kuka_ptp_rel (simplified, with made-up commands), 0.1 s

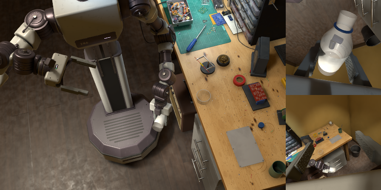R joints 81 47 -27 134 -67 6 -60, 445 -45 1478, 38 88 -29, 91 -41 -1, 104. L joints -15 22 -12 98 -29 -54 7, 350 218 775, 32 -11 -94, 64 76 13, 52. Torso joints 913. Camera 1129 65 2459, -50 5 -86, 23 97 -8

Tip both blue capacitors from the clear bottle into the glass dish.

L: PTP_REL {A1 -0.19, A2 1.96, A3 -0.75, A4 2.53, A5 1.16, A6 -0.49, A7 -2.30}
L: GRIP(49.6)
